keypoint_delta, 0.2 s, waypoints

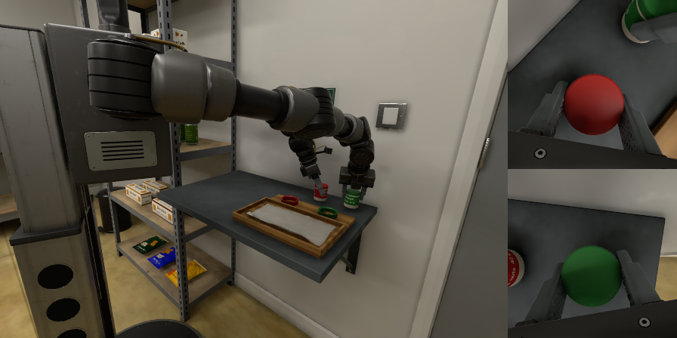R 380 327 832, 15 89 43, 94 0 -33, 51. L 278 328 893, 45 89 -8, -17 0 -99, 51. Base. Camera 377, 1 27 96, 100 -3 0

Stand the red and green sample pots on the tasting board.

R489472492510501496492501503 L488471496502501511498501491 B500500500
